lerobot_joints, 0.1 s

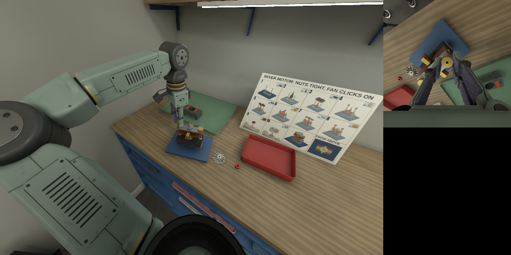R joints -70 116 75 105 61 96 -161, 659 79 1009, 0 0 -100, 86 51 0, 22. Torso joints 613. Base. Head 3 42. Camera 240 4 1350, 74 4 -67, 5 -100 0
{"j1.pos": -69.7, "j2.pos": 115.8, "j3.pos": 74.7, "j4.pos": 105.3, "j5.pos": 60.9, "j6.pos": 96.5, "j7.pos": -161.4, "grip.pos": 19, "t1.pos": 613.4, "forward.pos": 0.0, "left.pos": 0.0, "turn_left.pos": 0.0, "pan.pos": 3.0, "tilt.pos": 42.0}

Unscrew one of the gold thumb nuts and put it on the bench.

{"j1.pos": -68.8, "j2.pos": 114.9, "j3.pos": 73.1, "j4.pos": 102.6, "j5.pos": 61.6, "j6.pos": 99.5, "j7.pos": -150.0, "grip.pos": 10, "t1.pos": 613.4, "forward.pos": -0.1, "left.pos": 0.0, "turn_left.pos": 0.0, "pan.pos": 3.0, "tilt.pos": 41.9}
